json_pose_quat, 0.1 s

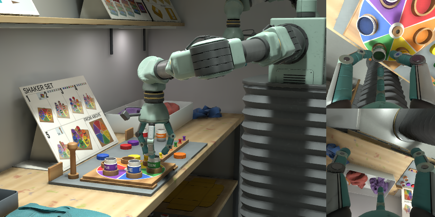R 408 -324 306, 0 0 -100, 0 100 0, 142, tips 0 -82 147, 71 41 147, -71 41 147. L 346 446 87, 0 0 -100, 99 -15 0, 47, tips 0 32 146, 27 -15 146, -27 -16 146. Base. Camera -368 1642 447, 49 -86 -16, -87 -50 0
{"right": {"position": [0.408, -0.324, 0.306], "rotation": [0.000, -0.001, -1.000, 0.000], "gripper": 0.142, "thumb": [0.000, -0.082, 0.147], "index": [0.071, 0.041, 0.147], "middle": [-0.071, 0.041, 0.147]}, "left": {"position": [0.346, 0.446, 0.087], "rotation": [0.001, -0.759, -0.651, 0.001], "gripper": 0.047, "thumb": [0.000, 0.032, 0.146], "index": [0.027, -0.015, 0.146], "middle": [-0.027, -0.016, 0.146]}, "base": [0.000, 0.000, 0.000]}

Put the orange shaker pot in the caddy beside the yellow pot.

{"right": {"rotation": [0.001, -0.001, -1.000, -0.001]}, "left": {"position": [0.365, 0.409, 0.129], "rotation": [0.001, -0.768, -0.641, 0.001], "gripper": 0.051, "thumb": [0.000, 0.033, 0.147], "index": [0.029, -0.016, 0.146], "middle": [-0.029, -0.017, 0.146]}}
